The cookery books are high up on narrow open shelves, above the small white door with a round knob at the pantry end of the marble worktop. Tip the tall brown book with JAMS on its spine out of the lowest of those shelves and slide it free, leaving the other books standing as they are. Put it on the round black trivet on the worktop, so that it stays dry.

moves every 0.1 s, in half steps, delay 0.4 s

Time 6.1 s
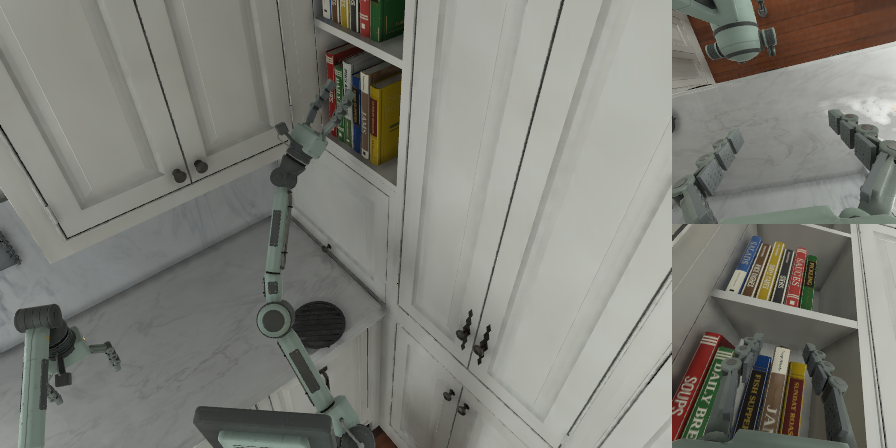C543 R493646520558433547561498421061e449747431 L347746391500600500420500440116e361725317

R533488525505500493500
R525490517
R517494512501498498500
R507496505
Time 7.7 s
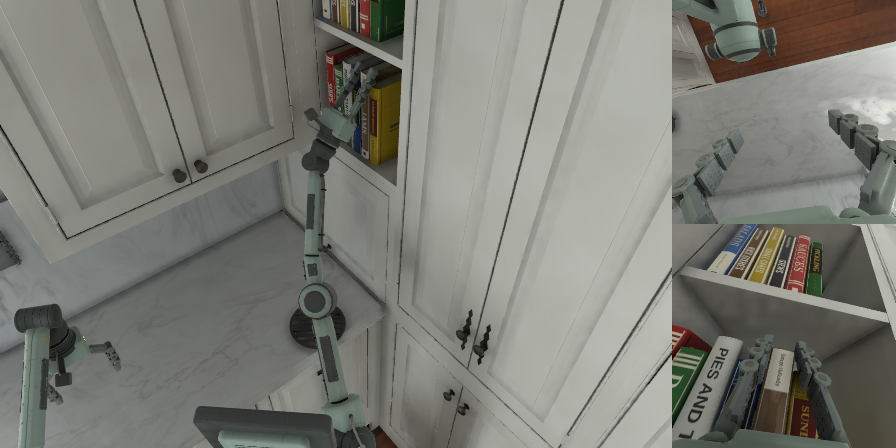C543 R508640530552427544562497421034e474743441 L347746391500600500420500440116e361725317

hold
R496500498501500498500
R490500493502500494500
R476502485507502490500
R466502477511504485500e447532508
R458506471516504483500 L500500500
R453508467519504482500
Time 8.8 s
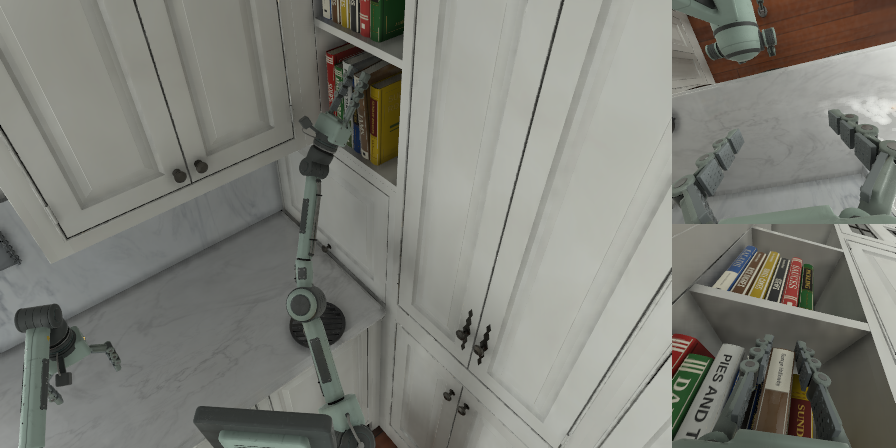C543 R502640526545419536560498420033e465750444 L348746391500600500420500440116e361725317

R488502493501500503500
R498494499493500512500
R505488504487500521500
R507484505483500525500
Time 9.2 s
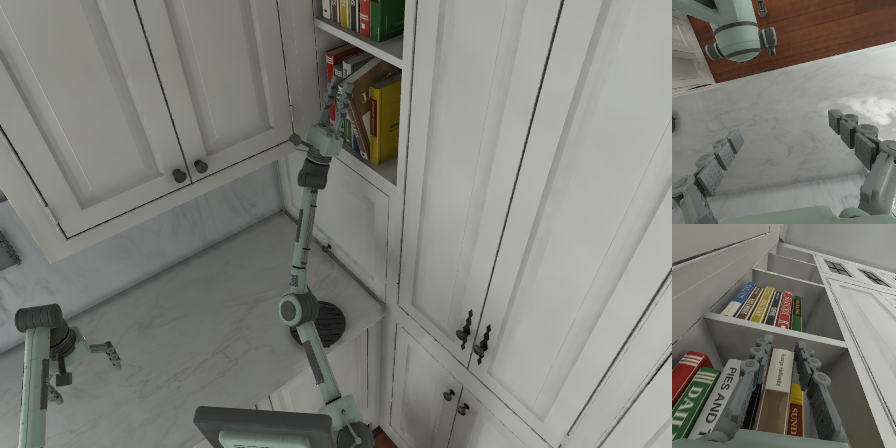C543 R493643519533409525559499420033e460764450 L348746391500600500420500440116e361725317

R505480504481498524500
R502478501482498521500
R498480499488498517500
R495484496494500508500
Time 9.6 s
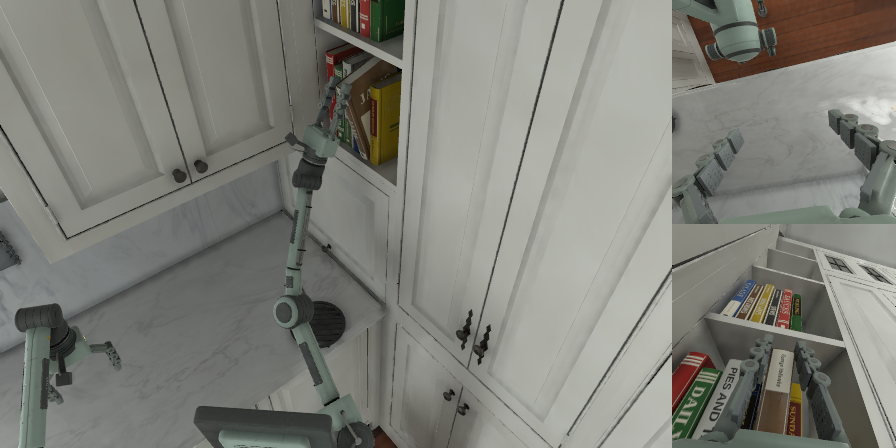C543 R493642519540413529559500419033e456759446 L348746391500600500420500440116e361725317

R494496493
R491502490500498500527
R492502492
R495500496
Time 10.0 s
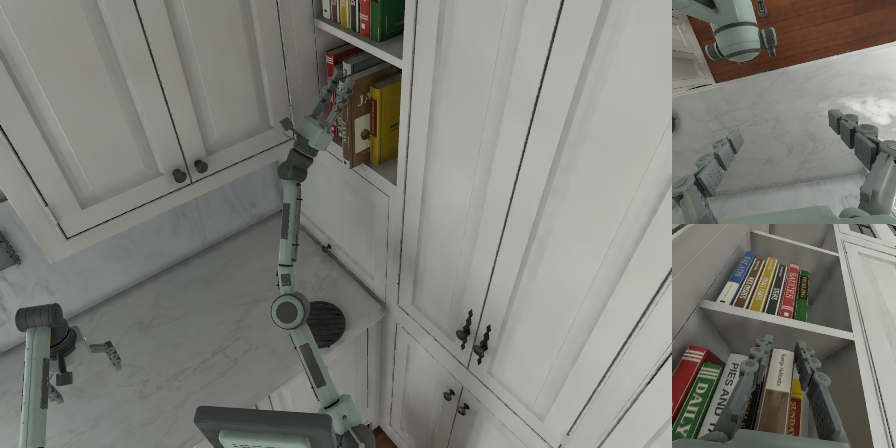C543 R494639520554426539559500419033e458745436 L348746391500600500420500440116e361725317

hold
hold
hold
hold
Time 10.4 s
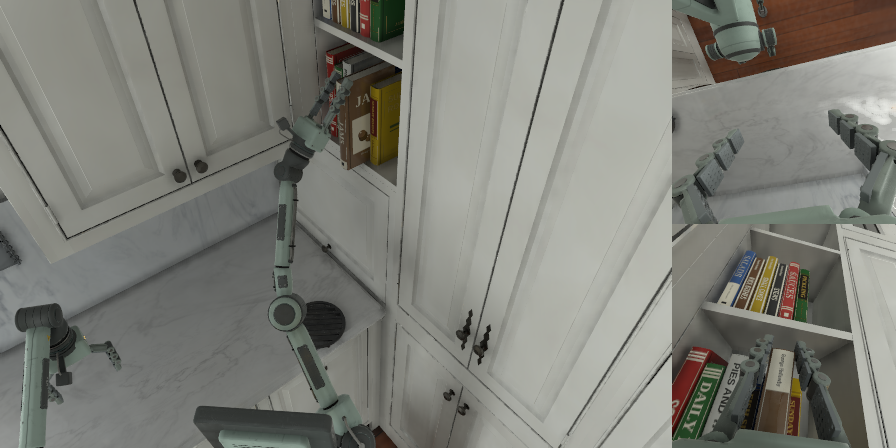C543 R492640519555427541560500420033e455745435 L347746391500600500420500440116e361725317

hold
hold
hold
R503508503497500503500
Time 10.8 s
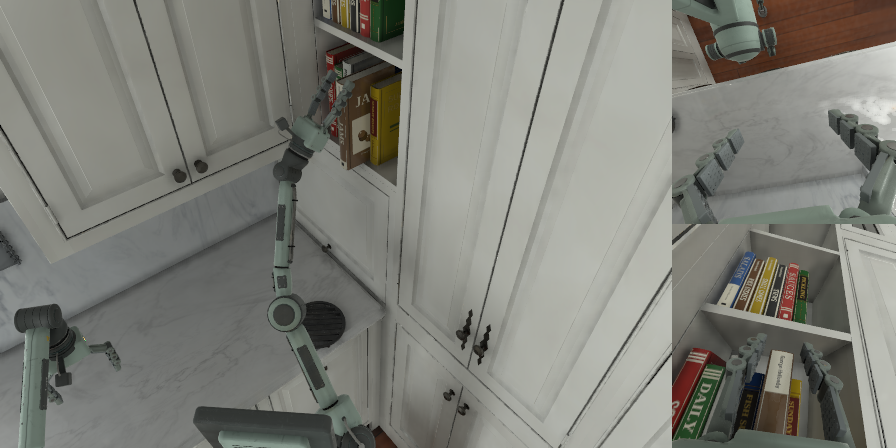C543 R492640519555427541560500420060e455745434 L347746391500600500420500440116e361725317

R507516505494500508500
R508524506490500513500
R514536508486502518500
R519544512483502523500
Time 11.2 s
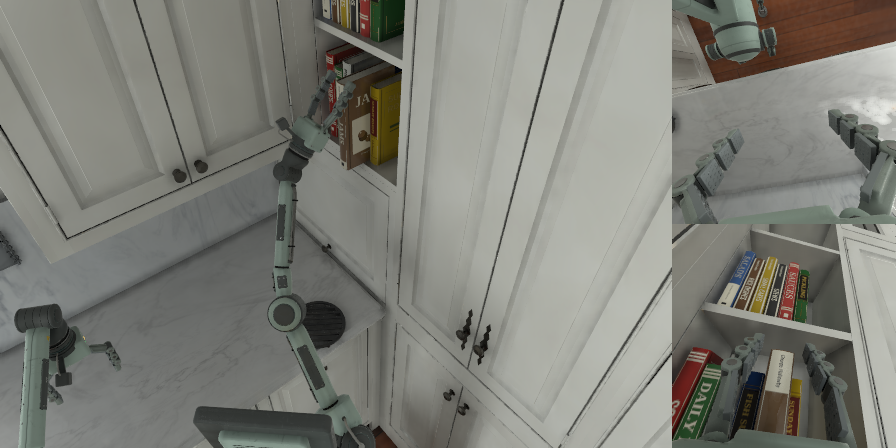C543 R492640519555427541560500420060e455745434 L347746391500600500420500440116e361725317

R518548514480500526500
R518552514479500528500
R519550512479500528500
R518550514480498526500
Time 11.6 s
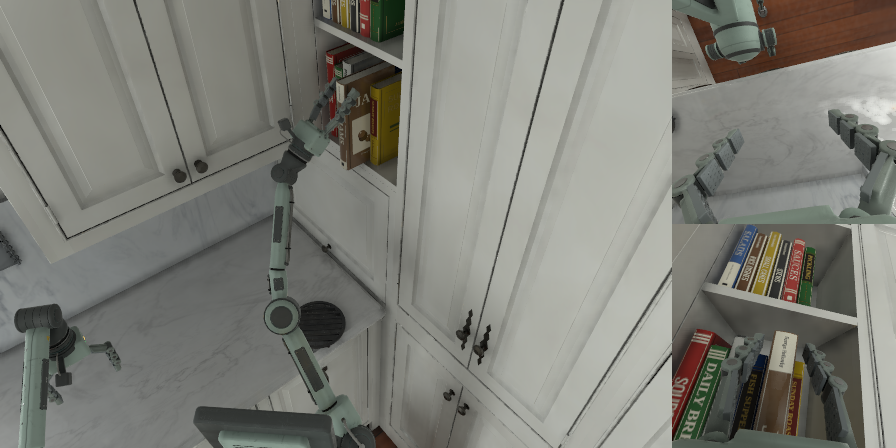C543 R495647521563438546559500419060e453744432 L347746391500600500420500440116e361725317

R521550513480500526500
R515544511483500523500
R514536508485500520500
R508526506489500515500
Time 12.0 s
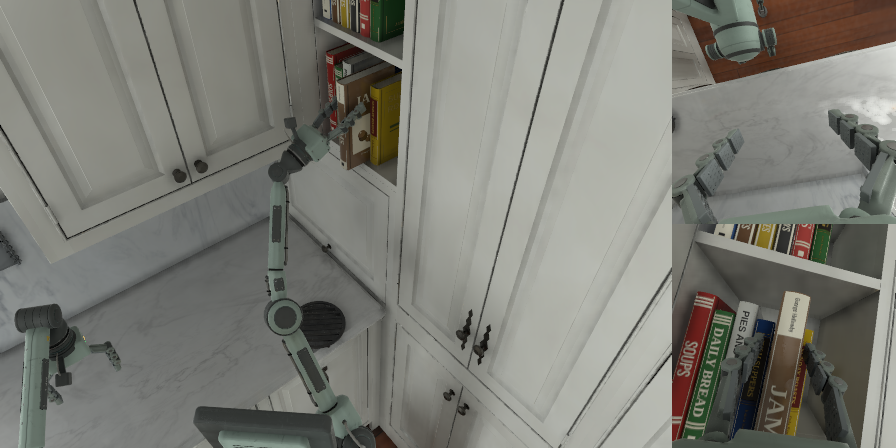C543 R499658524574460554559500419060e454740428 L347746391500600500420500440116e361725317

R507516505493500510500
R503508503
R502502501
hold
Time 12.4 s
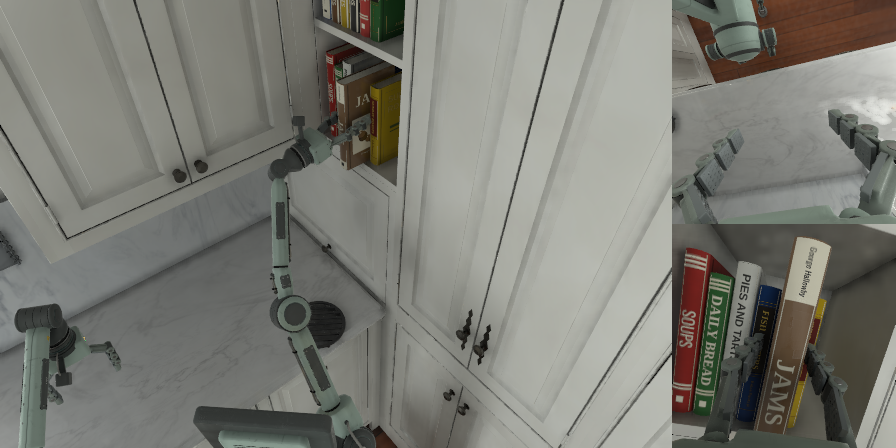C543 R502667526579479558559500419060e458738428 L347746391500600500420500440116e361725317

R500500500500500500460
R500500500500500500460
R500500500500500500460
hold
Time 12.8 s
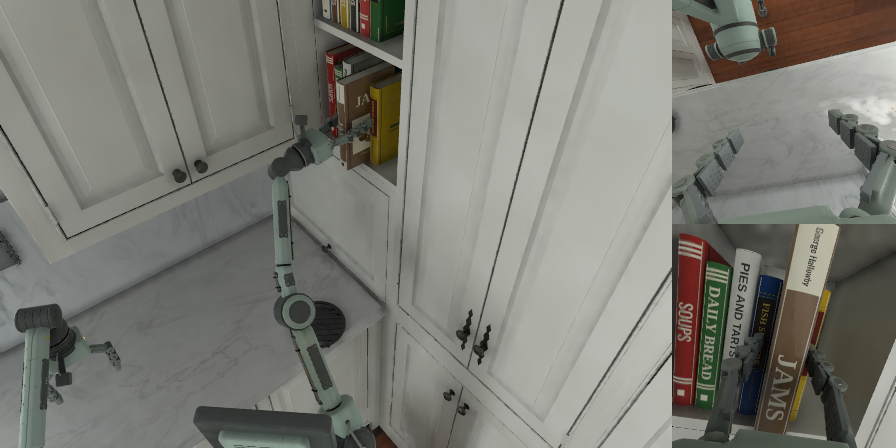C543 R503668527579483558559500419060e461737429 L347746391500600500420500440116e361725317

R500500500500500500460
R500500500500500500460
R500500500500500500466
hold
hold
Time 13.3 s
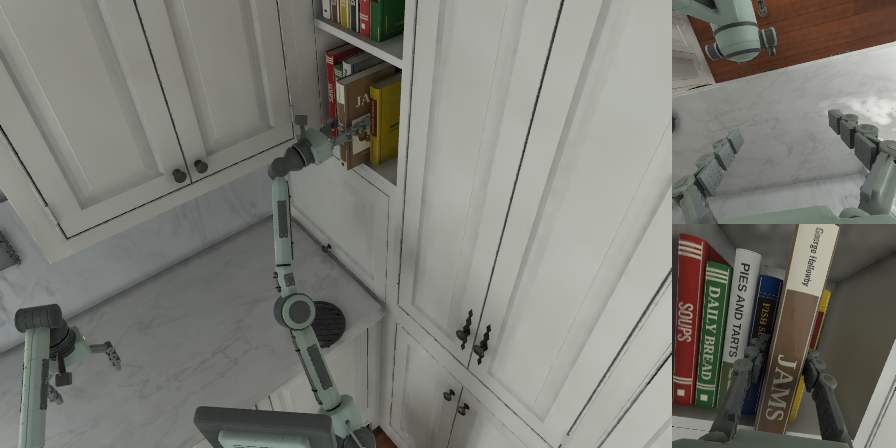C543 R503668527579483558559500419037e461737429 L347746391500600500420500440116e361725317

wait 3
R501496498
R499492497
R491490492
R479490482
R461488468
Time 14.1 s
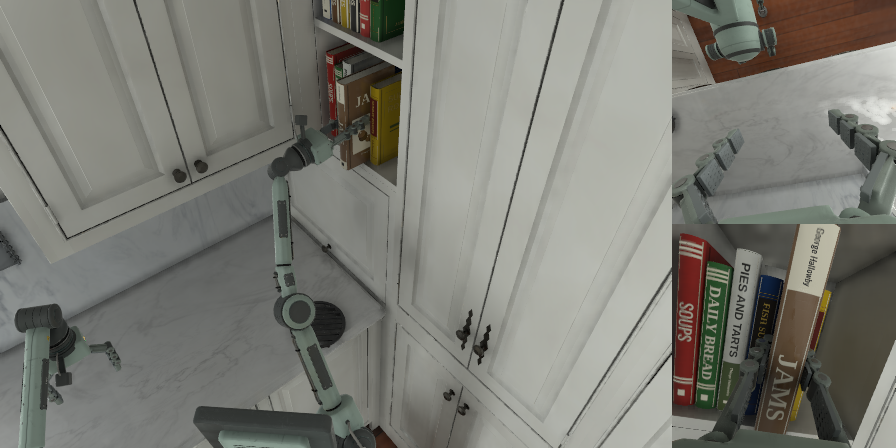C543 R503668527579483559559500420034e461737429 L347746391500600500420500440116e361725317

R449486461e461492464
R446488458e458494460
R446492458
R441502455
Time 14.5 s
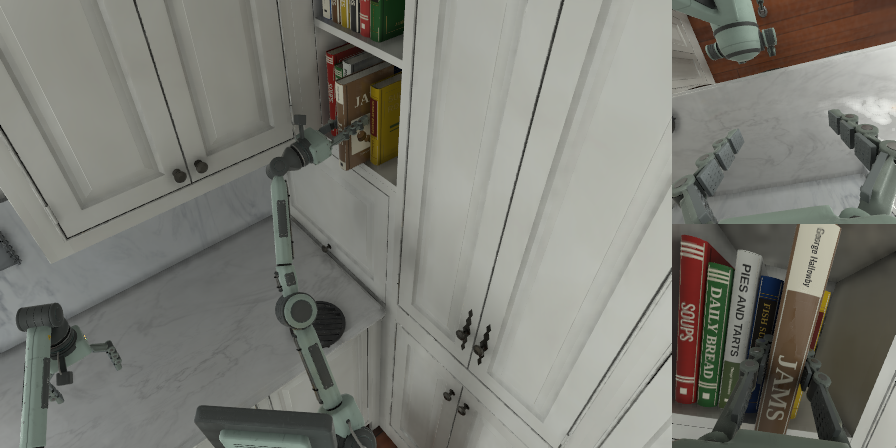C543 R501668526579484559559500419034e461737428 L348746392500600500420500440116e361725317

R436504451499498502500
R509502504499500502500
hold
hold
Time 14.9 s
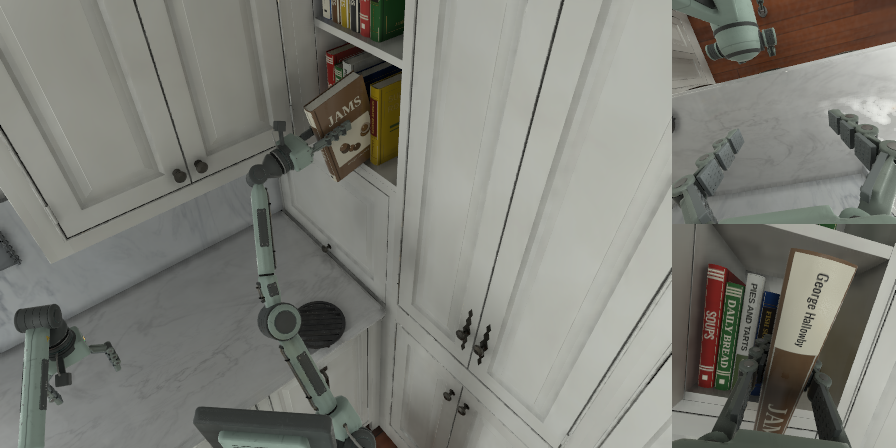C543 R489666516579483559560500420035e452736421 L347746391500600500420500440116e361725317

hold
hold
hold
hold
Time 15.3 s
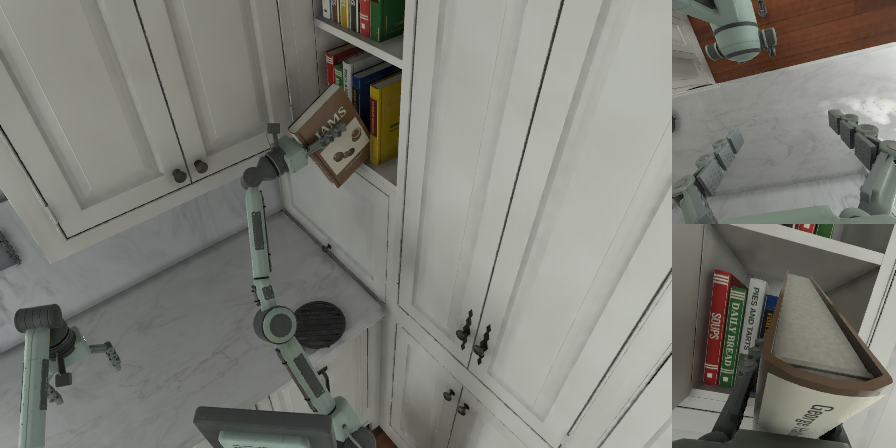C543 R488665515579482559560500420036e450736419 L347746391500600500420500440116e361725317

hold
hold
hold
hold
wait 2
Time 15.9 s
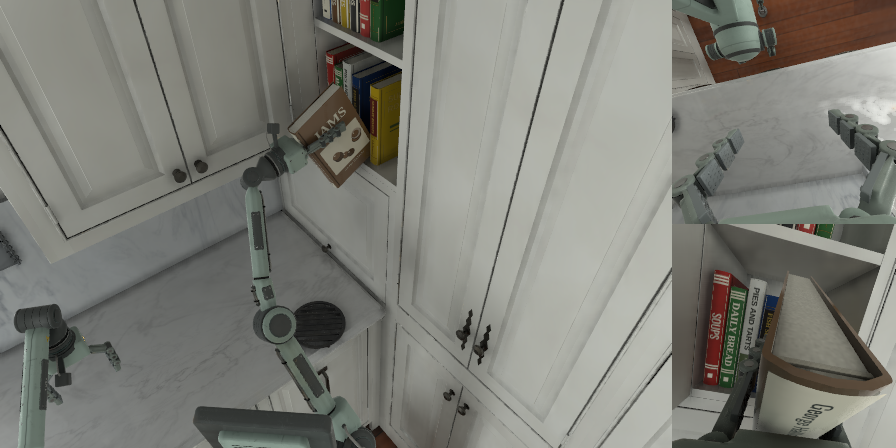C543 R487666516579481559560500420035e450736419 L347746391500600500420500440116e361725317

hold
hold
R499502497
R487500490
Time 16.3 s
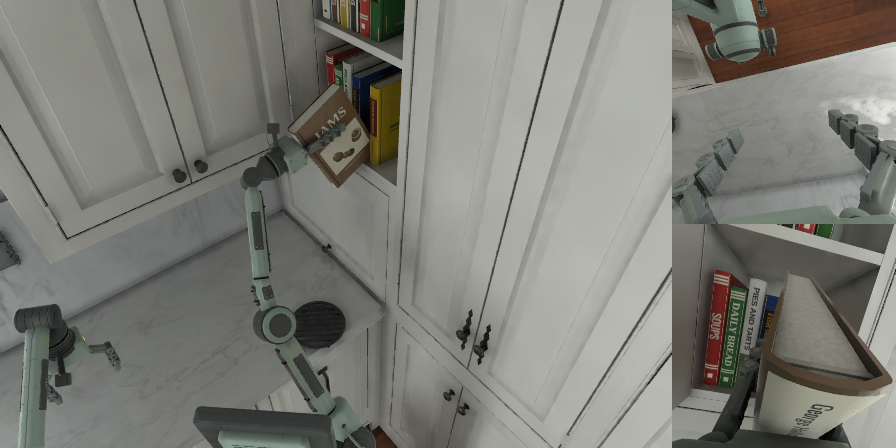C543 R487666516579481559560500420034e450736419 L347746391500600500420500440116e361725317

R471498477
R456492466
R449486456500498500500
R454488454499496502500
R478486460494480508500
R501482468487464514500
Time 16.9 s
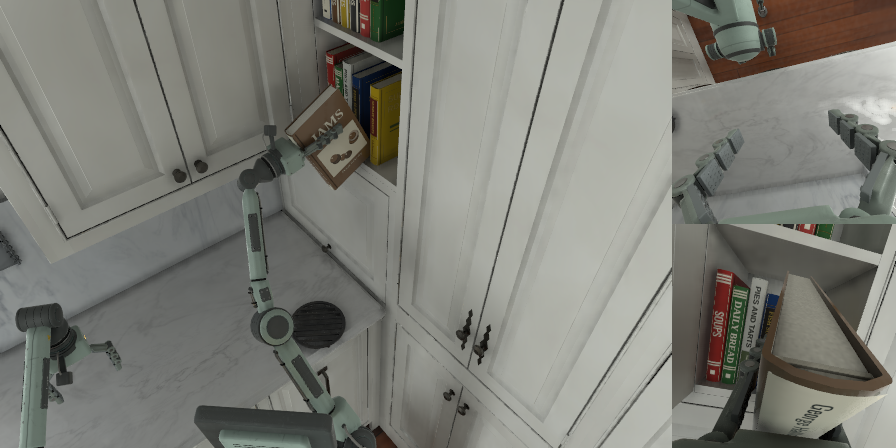C543 R484667514579483559560500420034e448737418 L348746392500600500420500440116e361725317

R514482467485456515500
R515484470483454514500e543450410
R511490474481452514500e559450418
R508496475482452512500e567454431
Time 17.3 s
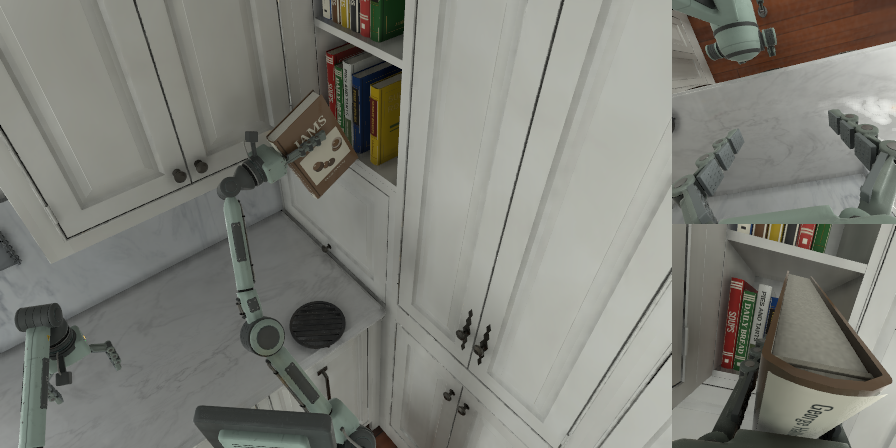C543 R475665506575487565565499424034e443735409 L347747392500600500420500440116e361725317

R509502473483454510500e574462438
R507508473482454507500e570472454
R506514476481452505500e544484478
R503518477481452503500e522492499
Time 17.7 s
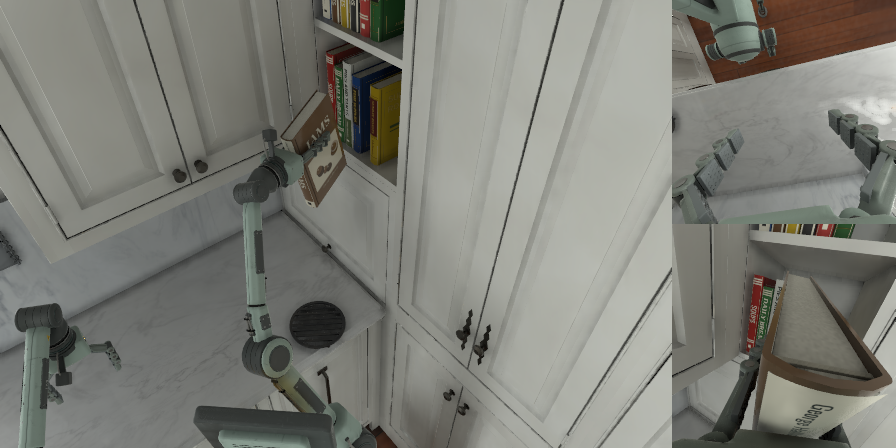C543 R478663499548505587587500451034e452724390 L347746391500600500420500440116e361725317

R500526478482452501500e517496507
R498534480484452497500e519498512
R497544481486452498500e516498513
R493554482486450496500e513498514
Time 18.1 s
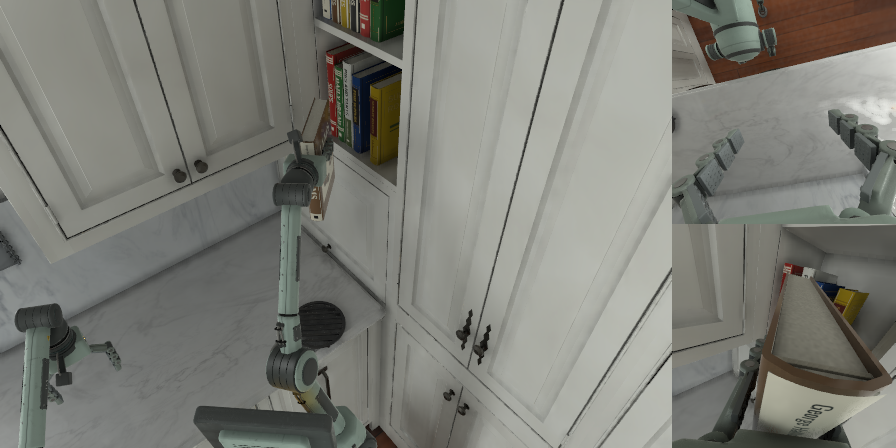C543 R479666494513521597599501486034e465717379 L348746391500600500420500440116e361725317

R488570482487450495500e511498511
R486586483489450495500e502500510
R479600487491454496500e482506516
R477608492494460498500e461514531
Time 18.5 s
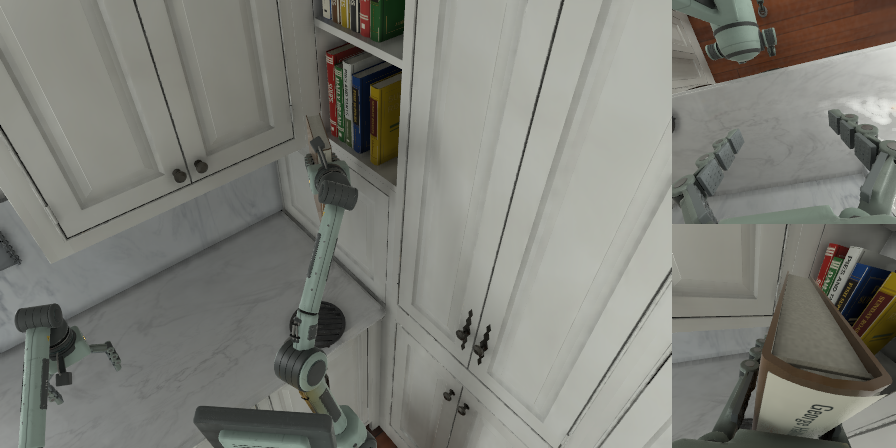C543 R479674490478533592597501523034e469716381 L348746391500600500420500440116e361725317

R474610495496466498500e447522543
R476608496498472499500e454520532
R476606496499478502500
R477606497501482503500
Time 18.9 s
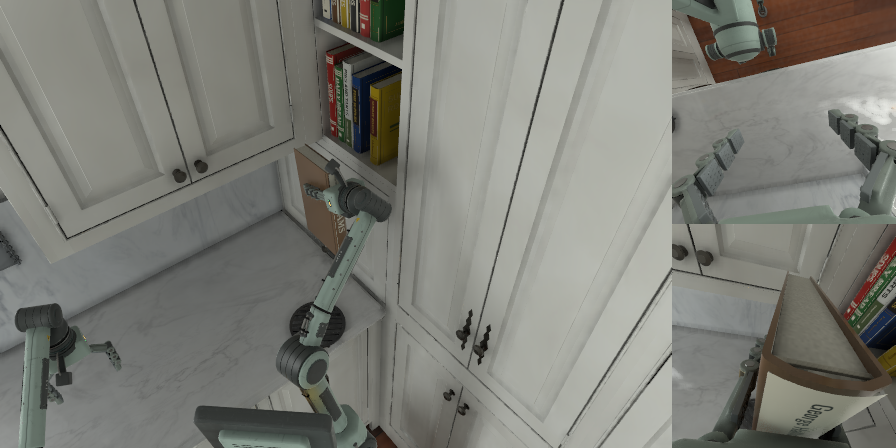C543 R476692486447540575582501558034e468716382 L348746391500600500420500440116e361725317

R478606500501484503500
R480608502501488503500
R480608500502490505500
R484604497502494505500e489508515
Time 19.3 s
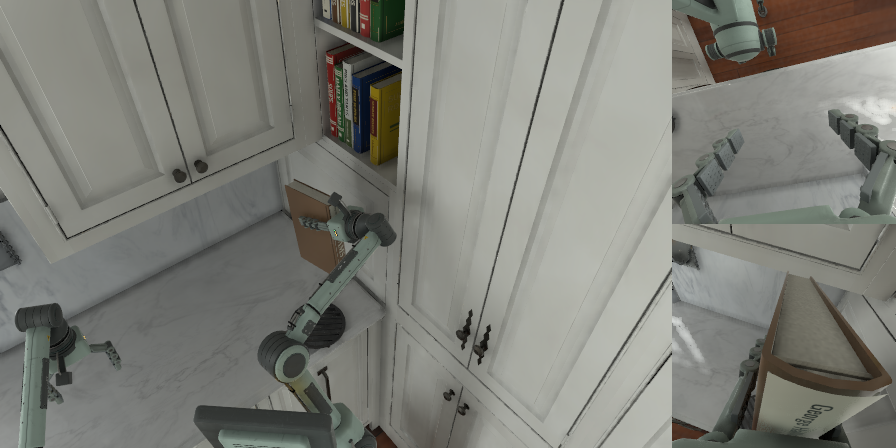C543 R471717486431538562567501574034e459720388 L348746391500600500420500440116e361725317

R488594497502496505500e493506517
R493580497501498503500e495508522
R497558497500498500500e497506518
R500534496e502502512
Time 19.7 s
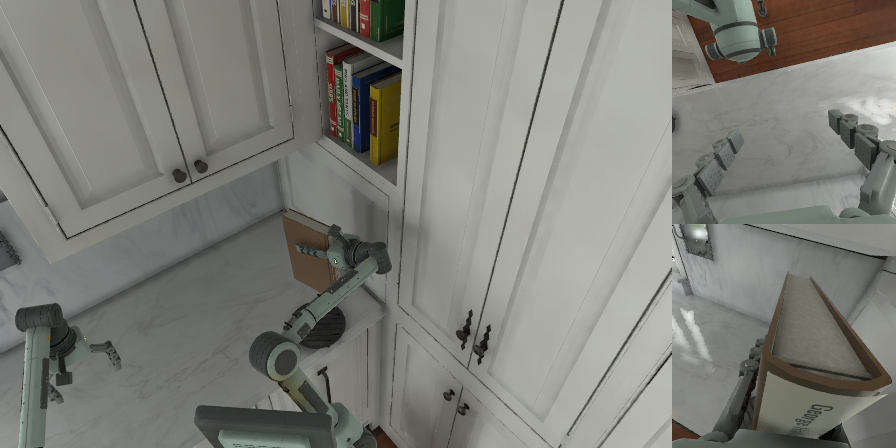C543 R466742486424532556560501580034e454723390 L347746391500600500420500440116e361725317

R502514496500500500500
hold
hold
hold
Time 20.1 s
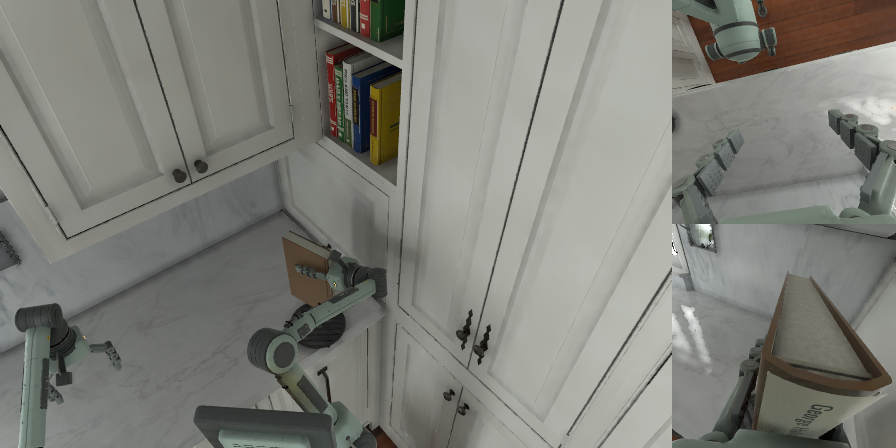C543 R464761486422528555558501581034e453724394 L347747391500600500420500440116e361725317

hold
hold
R502494496
hold
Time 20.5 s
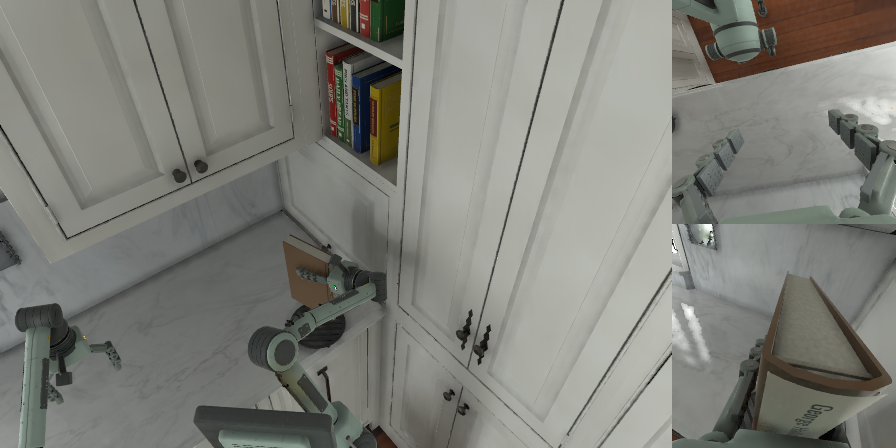C543 R464763486422528555558501581034e453724395 L347746391500600500420500440116e361725317

hold
R499494497
hold
R501498498
R501506498
R501518498
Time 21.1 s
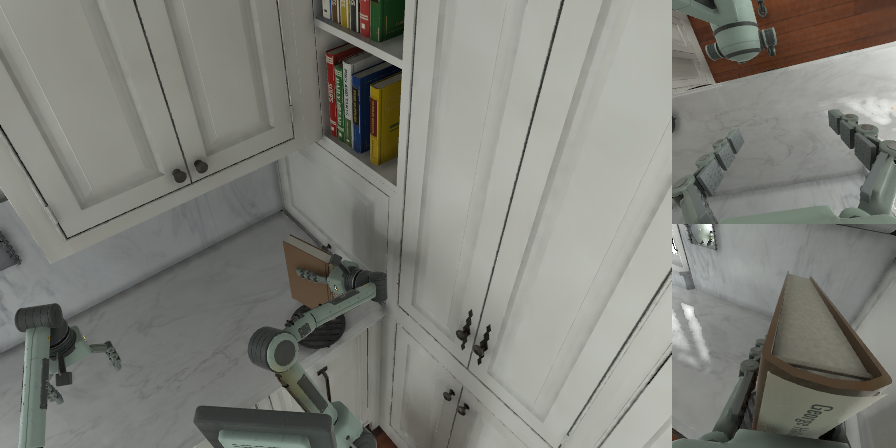C543 R464763486422528555558501581034e453724395 L348746391500600500420500440116e361725317

R501534498
R503548497499500497500
R502552496499498497500
R501548498
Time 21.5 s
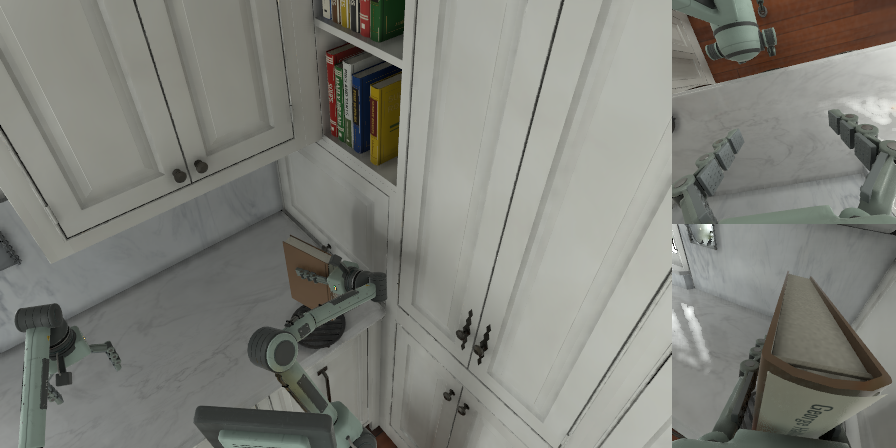C543 R464764486422528556558501581034e453724395 L348746391500600500420500440116e361725317

R501540498
R501534498e504504517
R501528498e505502513
R501522498e503504512
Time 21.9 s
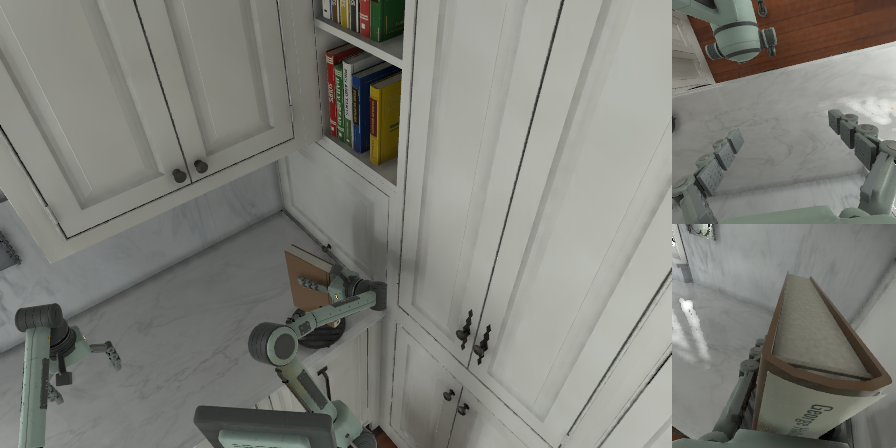C543 R464774486422529555558500582034e452726400 L348746391500600500420500440116e361725317

R501514498e501502507
R499510497500500500540
R500504496500500500540
R502500496500500500540
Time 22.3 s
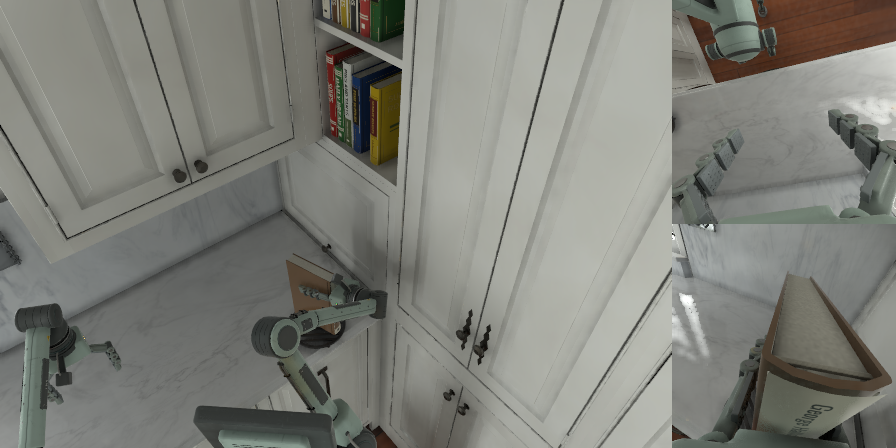C543 R464783486422529555558500582034e453727404 L347746391500600500420500440116e361725317

R501500498498500499540
R500502500498500499533
hold
hold
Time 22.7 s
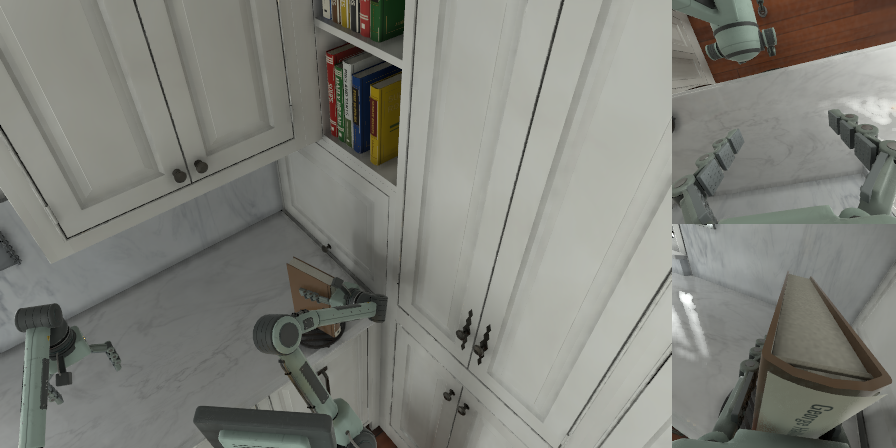C543 R464786486422528555558500582035e454727406 L348746391500600500420500440116e361725317

hold
hold
hold
hold
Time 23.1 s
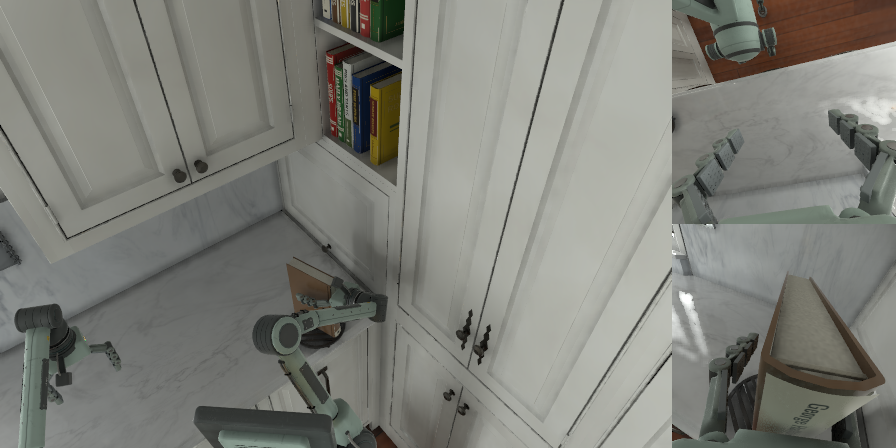C543 R464785486422529555558500582076e454727406 L347747391500600500420500440116e361725317

hold
R501502503
hold
hold
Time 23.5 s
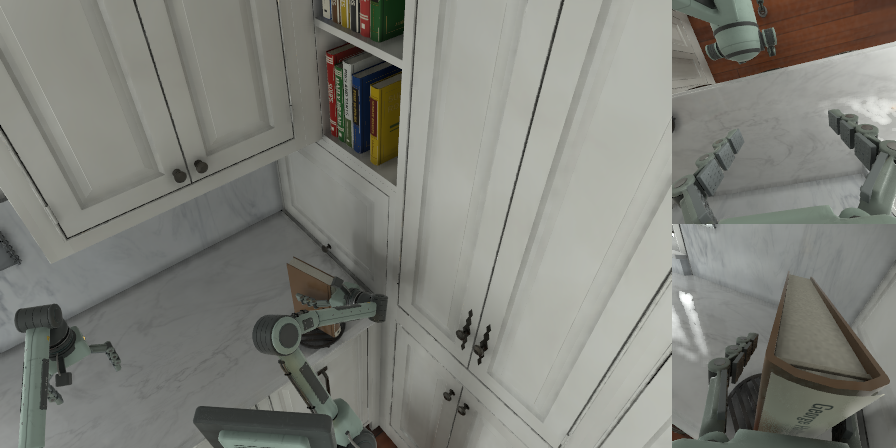C543 R464786486422529555558500582076e454727406 L347746391500600500420500440116e361725317

hold
R504494495
R513484490
R522472485
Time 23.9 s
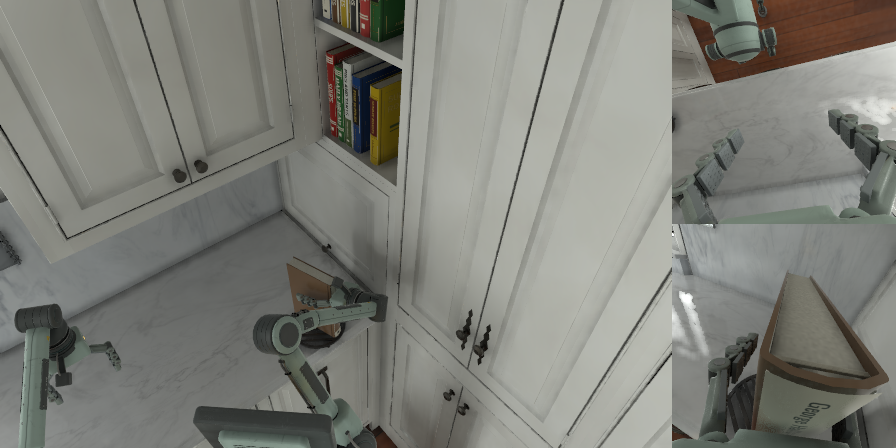C543 R465786486422529555558500582076e454727406 L347746391500600500420500440116e361725317

R528460481
R532444477
R535432474
R537422474e520480458
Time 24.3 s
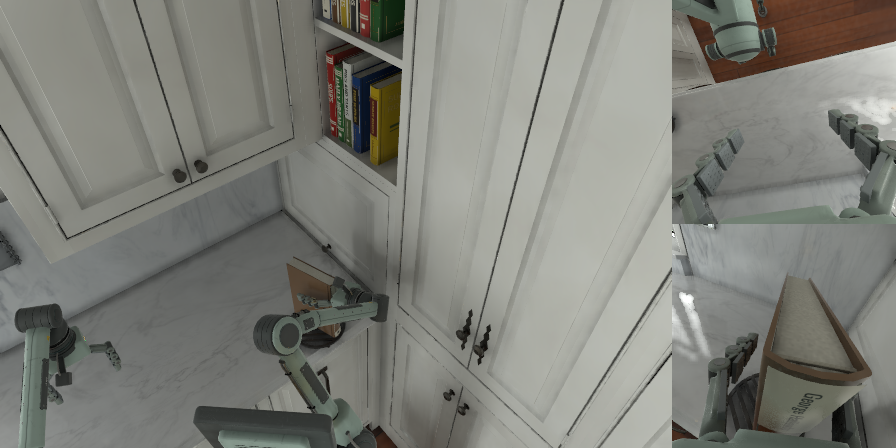C543 R466784485422529555558500582076e454727405 L347746391500600500420500440116e361725317

R537418474e522480459
R534416476e520484463
R531416478e519486467
R528422481e518488473
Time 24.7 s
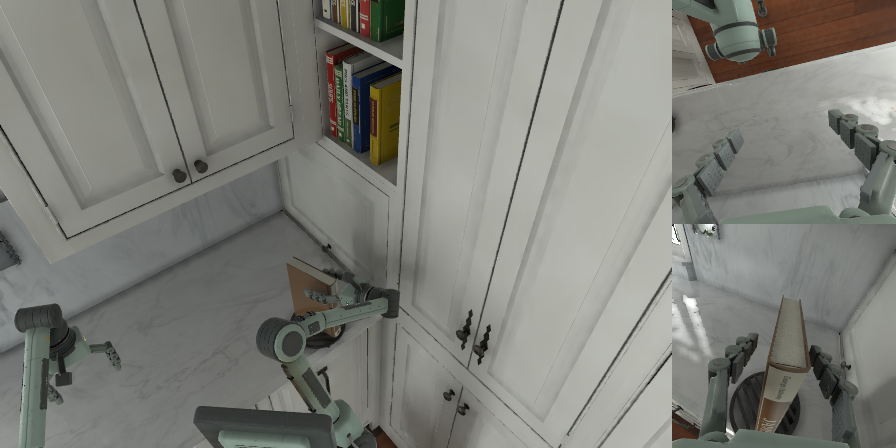C543 R473773480422529555558500582076e457723399 L347746391500600500420500440116e361725317

R524428484e517490477
R517444490
R509464493
R505484498
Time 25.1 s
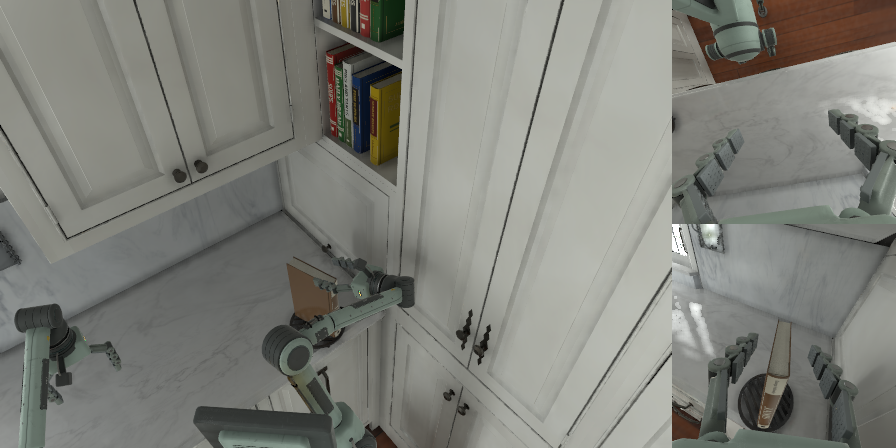C543 R481754474422529555558501582076e462720391 L348746391500600500420500440116e361725317

hold
R500500500
hold
hold
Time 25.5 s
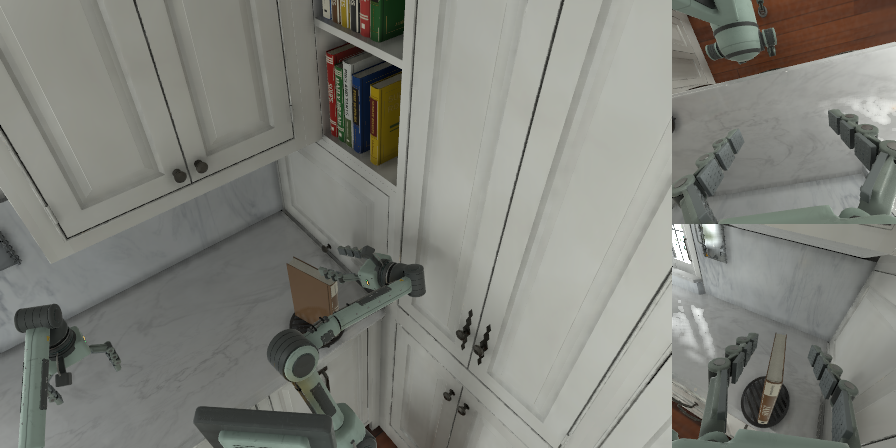C543 R485741472422529555558501582076e464718387 L347746391500600500420500440116e361725317

hold
hold
hold
hold
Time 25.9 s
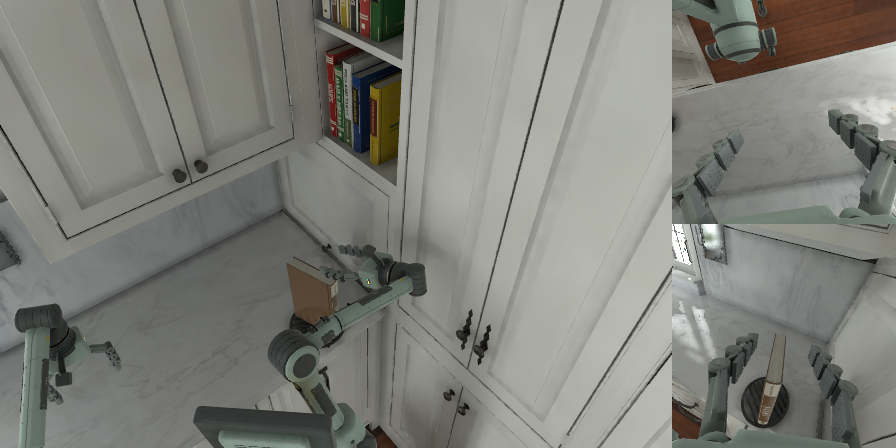C543 R485741471422529555558501582076e465718387 L347746391500600500420500440116e361725317

hold
hold
hold
hold
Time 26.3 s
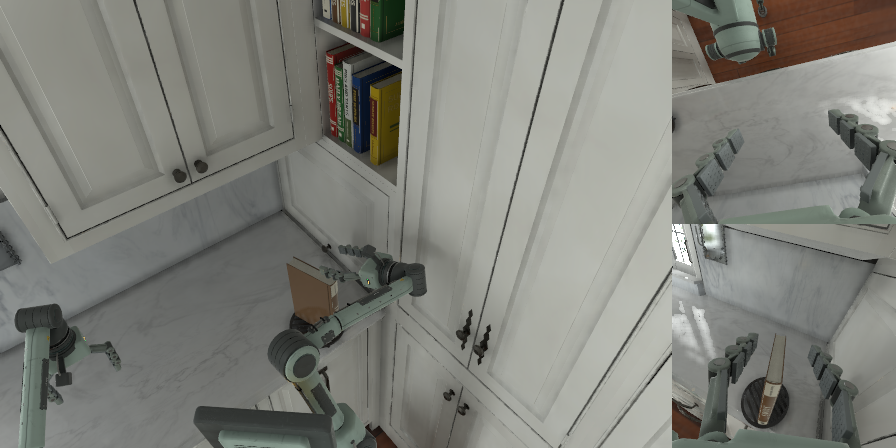C543 R485741471422529555558500582076e465718387 L347746391500600500420500440116e361725317

done
